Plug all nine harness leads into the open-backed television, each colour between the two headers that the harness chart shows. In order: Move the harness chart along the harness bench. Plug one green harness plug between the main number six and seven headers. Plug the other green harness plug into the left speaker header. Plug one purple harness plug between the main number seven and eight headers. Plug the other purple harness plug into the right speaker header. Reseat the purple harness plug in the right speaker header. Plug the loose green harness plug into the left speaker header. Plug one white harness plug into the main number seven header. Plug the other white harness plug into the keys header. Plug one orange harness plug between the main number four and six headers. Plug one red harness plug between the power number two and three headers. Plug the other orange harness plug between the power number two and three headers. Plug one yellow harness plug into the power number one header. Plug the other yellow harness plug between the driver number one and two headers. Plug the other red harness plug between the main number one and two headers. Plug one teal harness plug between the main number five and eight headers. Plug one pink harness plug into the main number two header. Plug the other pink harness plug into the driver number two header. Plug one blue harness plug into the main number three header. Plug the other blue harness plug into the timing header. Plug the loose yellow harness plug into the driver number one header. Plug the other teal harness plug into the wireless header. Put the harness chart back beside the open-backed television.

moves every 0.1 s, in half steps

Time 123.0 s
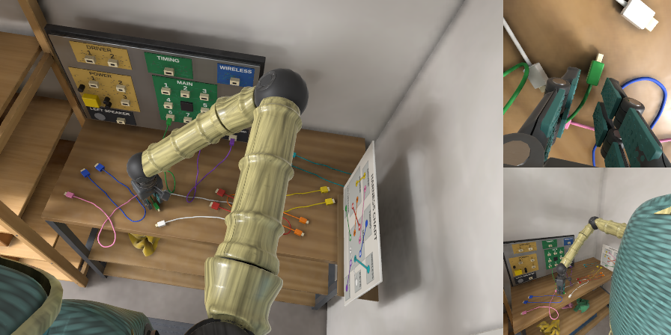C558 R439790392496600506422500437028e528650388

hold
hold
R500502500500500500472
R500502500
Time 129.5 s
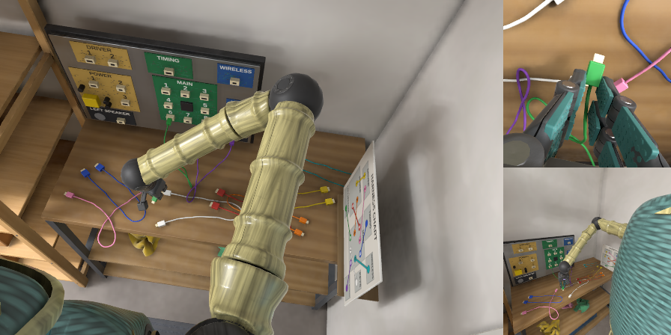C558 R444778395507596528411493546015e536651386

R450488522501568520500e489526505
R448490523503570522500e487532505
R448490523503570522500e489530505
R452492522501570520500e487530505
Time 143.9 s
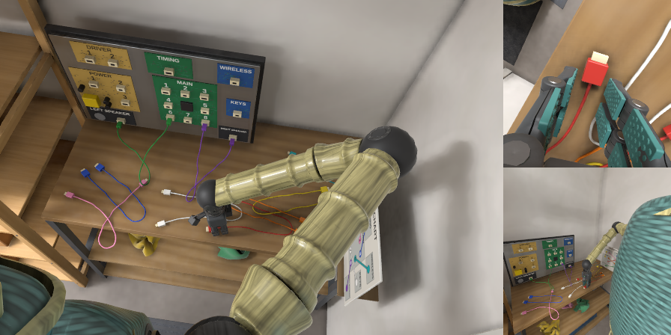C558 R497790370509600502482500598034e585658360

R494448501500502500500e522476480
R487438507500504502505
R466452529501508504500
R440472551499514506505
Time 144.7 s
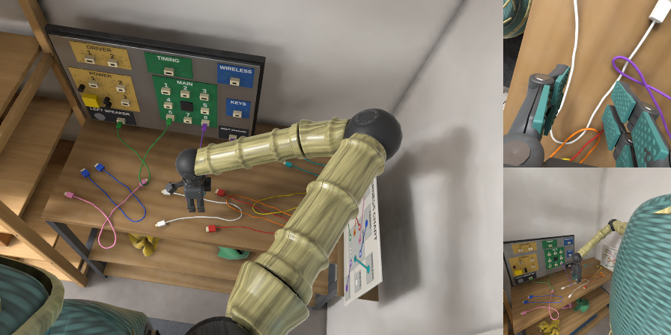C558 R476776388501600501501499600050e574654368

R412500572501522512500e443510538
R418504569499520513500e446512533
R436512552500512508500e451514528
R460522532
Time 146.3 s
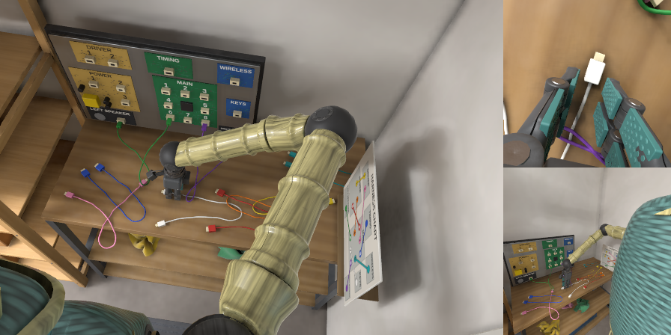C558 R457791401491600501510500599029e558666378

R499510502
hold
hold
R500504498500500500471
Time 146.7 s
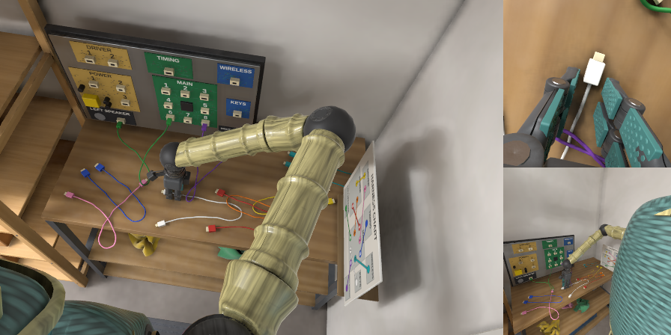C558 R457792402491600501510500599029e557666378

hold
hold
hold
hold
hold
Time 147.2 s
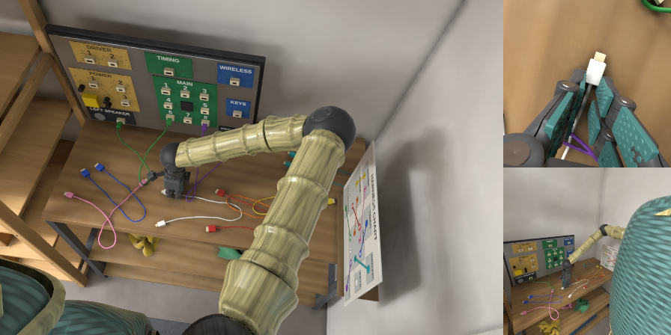C558 R457792401490600501510500599015e557666378

R500488500
R497470497
R487452487500508500500e509474496
R471446472500518498500e502476500
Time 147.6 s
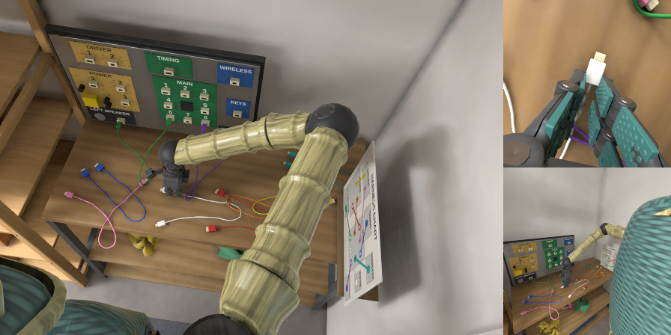C558 R456786400490600501513500599015e559663377

R447458451500532498500e478482511
R424468440500544498500e457490525
R413464453500550498500e441492528
R411446478498552499500e437486527
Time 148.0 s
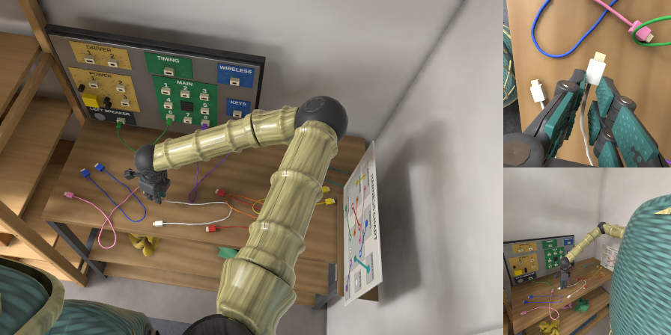C558 R444778390492600504537500593015e550661381

R415436506498554499500
R424432526500554500500
R447438537502552500500e462470511
R478448544502552500500e486480503
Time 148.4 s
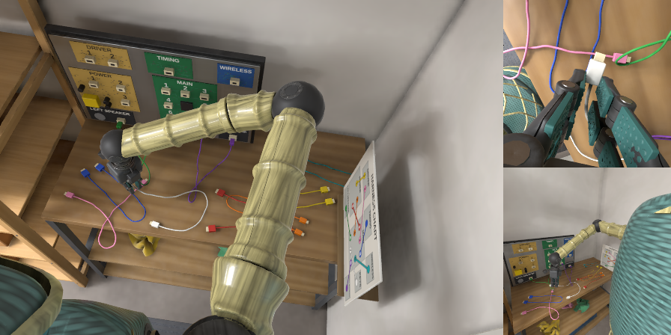C558 R426763394496600506574499567015e538656386

R519464553500552502500
R552474564502552501500
R579492565502552501500e562490477
R593494570504552501500e574496472
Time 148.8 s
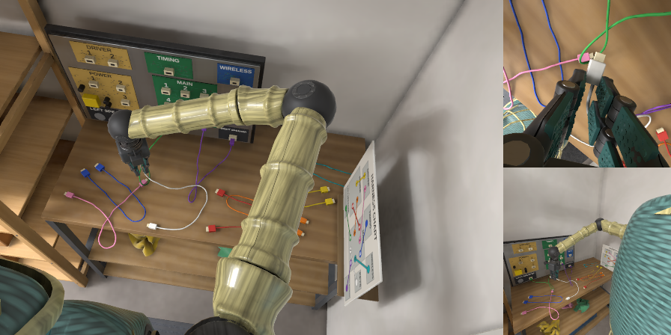C558 R433757405498600508592499538015e546653383

R602496572504552501500e575496468
R599498571504552501500e563494471
R587502572502546501500e553500473
R570498578502536501500e529500485
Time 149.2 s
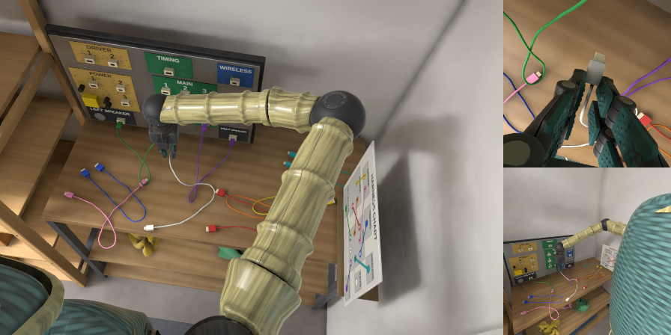C558 R456755423500599511600501496015e559653377

R545510578502520500500e507504496
R523510581e487504507
R510526561e480512511
R504528542502500500500e480512511
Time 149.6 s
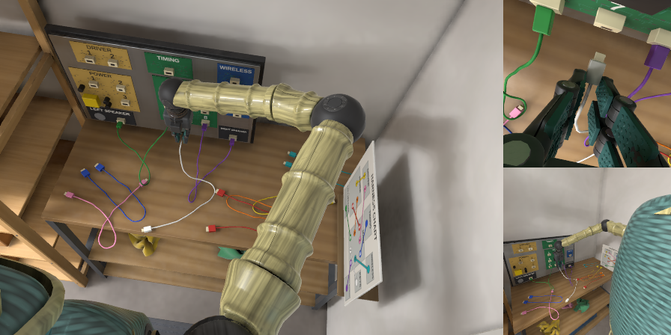C558 R463758439501599511599501487015e559655377

R500520518e493506504
Re500500500
R498500499
hold
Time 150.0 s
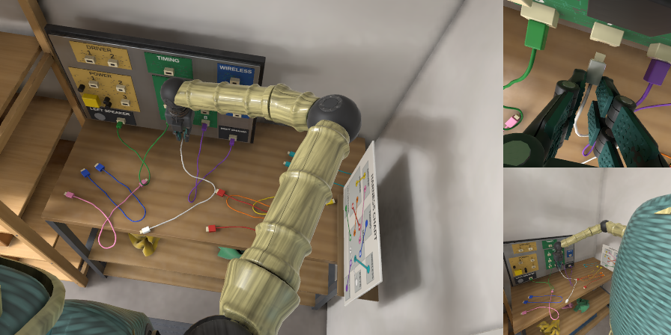C558 R463760441501599512599501487015e557657378

hold
hold
hold
R498502499
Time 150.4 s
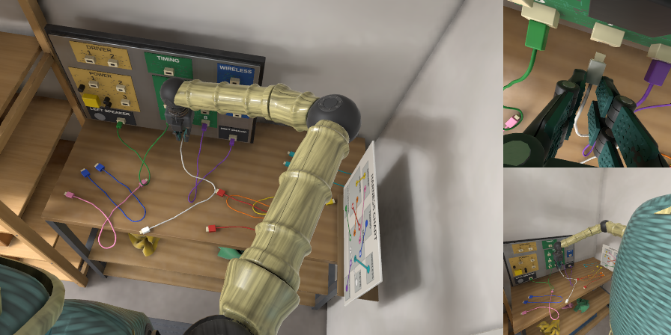C558 R463761442501599512599501487015e557657378

hold
hold
hold
R501498504500500498500
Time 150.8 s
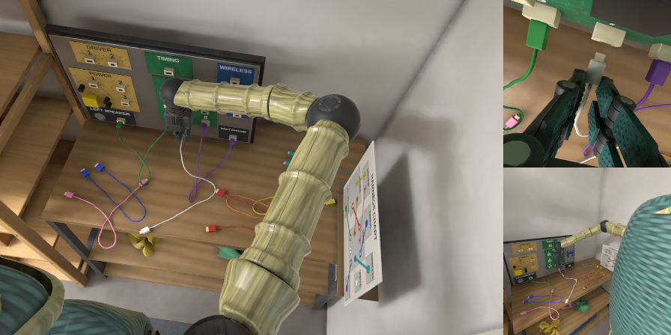C558 R463761442501599512599501487015e557657378

R504496509
R502498510
R500502508
R499504506
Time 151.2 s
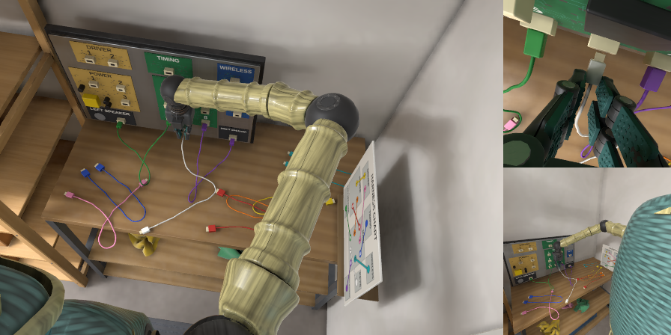C558 R464760444502599512599500487015e556656378

R499506506
R501504504
R503504503
R501504504
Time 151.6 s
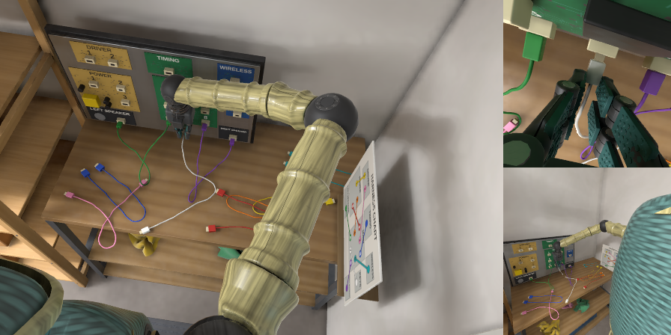C558 R464760444502599512599500487015e556657379

R497502503
R499502504
R501502506
R502500510502500500500
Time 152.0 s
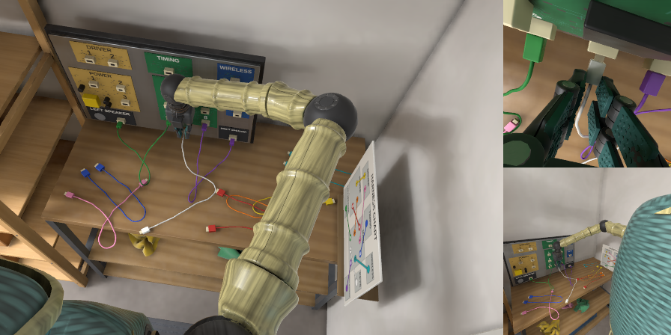C558 R464760445502599512599500487015e556656379

R503500512
R501502514
R501504514504500499500
R501504514
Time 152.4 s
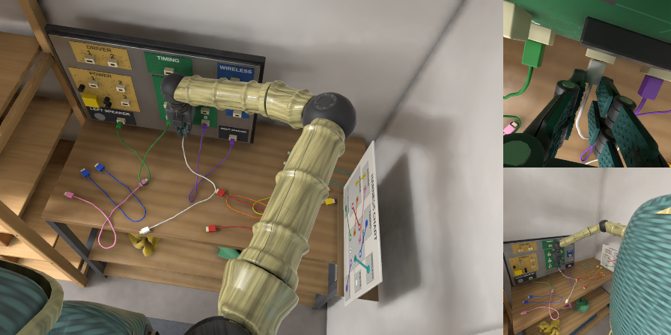C558 R464760446502599512599499487015e555656379

R502502510
hold
hold
R500502502e507500496
R500502498e507500496
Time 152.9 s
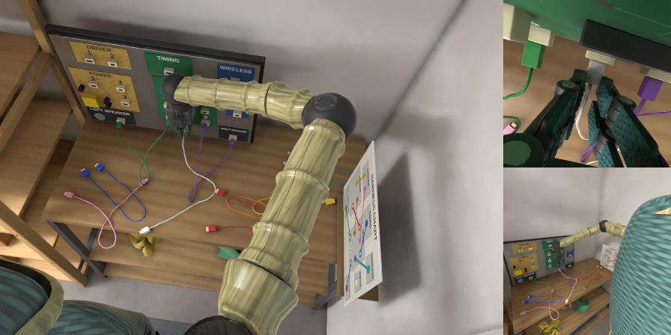C558 R464761446502599513599500487015e555657379

R499502496e507498496
hold
hold
hold
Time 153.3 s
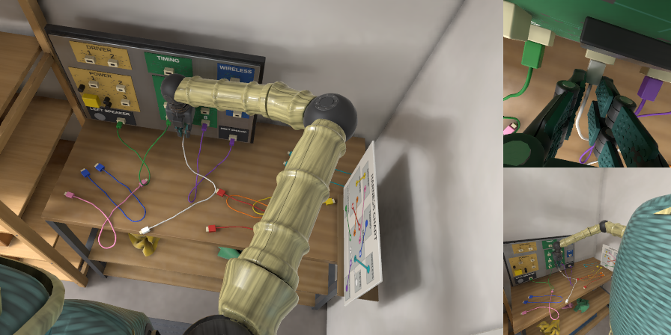C558 R464761446502599513599500487015e556657379

hold
hold
R500500498
R500500500500500500512
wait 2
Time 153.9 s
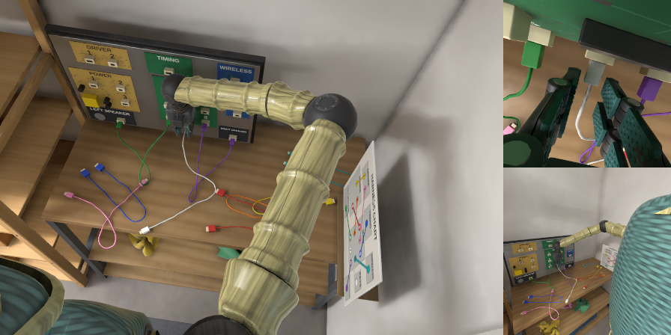C558 R464760446502599513599500487027e556657379

hold
R500502498
R498494492
R496484482
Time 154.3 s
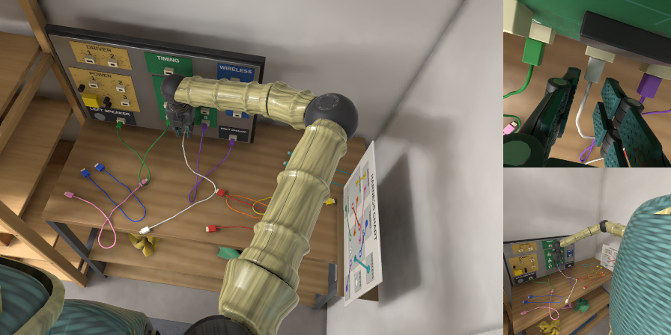C558 R464760445502599513599500487027e556657379

R494476466
R492474450
R488480423500498498500e527486485
R483490401498490499503
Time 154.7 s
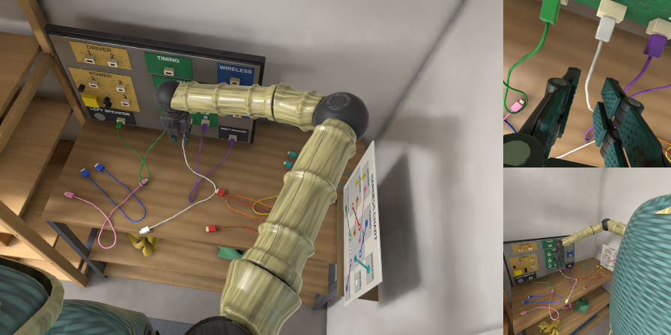C558 R462755431502599513599499489027e560653376

R480504406495468497500
R479514421493446496506e503490497
R478520435492432494500e500500500
R478524442492424494503e495500503
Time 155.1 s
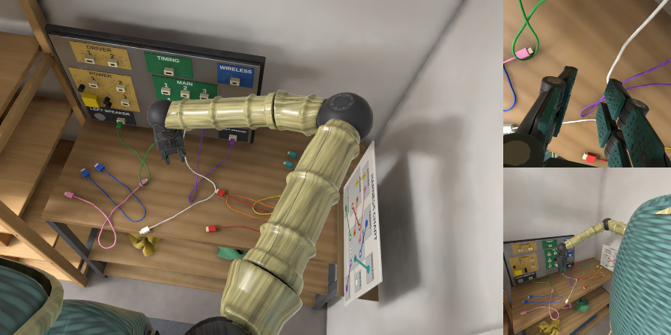C558 R458757415501599510595496530037e562652375

R478524442493422496500e493500504
R476522442493422497504e493500504
R476522442493422497500e493504504
R478522443493422497504e489500505
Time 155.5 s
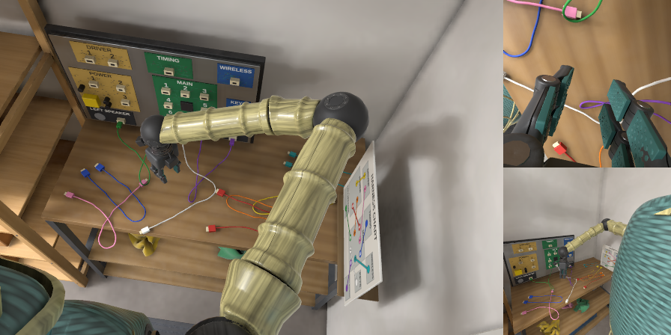C558 R453762402499600506562496578045e560653376

R478524443494422499500e489500507
R478520443496422501503e489500505
R478522443496422501500e485498508
R477526440496422501503e481506509
